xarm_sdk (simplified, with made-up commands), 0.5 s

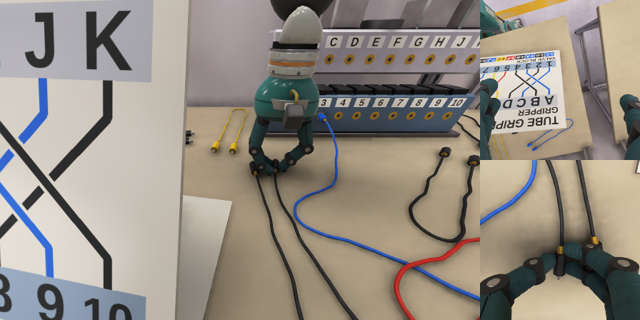R 443 -65 15, 0 0 -100, 6 100 0, 7, tips 0 -12 144, 12 11 146, -12 12 145. L 265 449 370, -1 1 -100, 30 95 1, 126, tips 0 75 145, 12 -74 147, -12 -74 147. Base. Head 0 36. Camera 195 0 202, 81 0 -58, 0 -100 0
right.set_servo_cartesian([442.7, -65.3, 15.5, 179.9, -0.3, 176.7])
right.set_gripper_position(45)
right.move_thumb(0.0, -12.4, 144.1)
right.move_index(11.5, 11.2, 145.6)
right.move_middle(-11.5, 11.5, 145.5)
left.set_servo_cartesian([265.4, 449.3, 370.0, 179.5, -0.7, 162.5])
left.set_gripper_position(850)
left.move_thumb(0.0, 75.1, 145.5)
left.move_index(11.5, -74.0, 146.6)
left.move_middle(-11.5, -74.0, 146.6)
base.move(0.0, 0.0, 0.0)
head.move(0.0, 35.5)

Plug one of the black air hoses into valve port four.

right.set_servo_cartesian([448.9, -84.8, 64.4, 179.7, -0.5, 177.6])
right.set_gripper_position(0)
right.move_thumb(0.0, -1.4, 140.1)
right.move_index(11.5, 2.3, 142.9)
right.move_middle(-11.5, 2.8, 142.7)
left.set_servo_cartesian([266.1, 449.2, 369.8, 179.5, -0.7, 162.5])
